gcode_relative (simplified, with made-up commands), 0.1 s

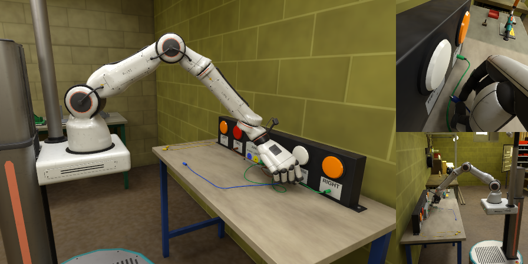R 762 -325 20, 40 4 -92, -2 -100 -5, 0, tips 27 53 154, 27 77 156, 9 64 89, -14 61 79, -31 59 72. Base. Camera 23 -972 452, 44 87 -24, 89 -45 1

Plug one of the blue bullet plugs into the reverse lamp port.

G91 G1 X0.0 Y0.0 Z0.0 A0.0 B0.0 C0.0 S0.3
M100 (thumb) 0.0 -5.0 2.0
M100 (index) -1.0 4.0 3.0
M100 (little) -0.7 1.4 -1.4
